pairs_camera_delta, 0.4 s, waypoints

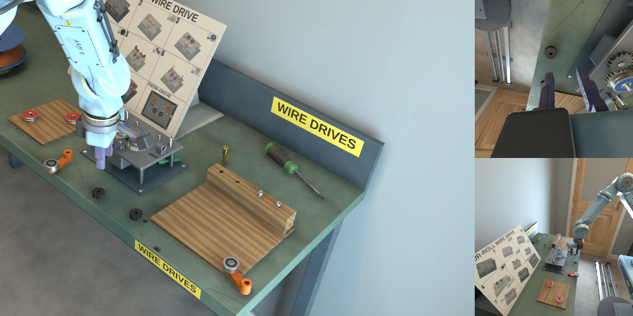R -266 6 996, -16 78 61, 13 -59 80, 33. Base. Camera 707, 14 -80 -59

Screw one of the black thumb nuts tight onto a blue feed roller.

position x=-12 y=+33 z=+6 rotation rx=+0.7 ry=-10.1 rz=-8.6
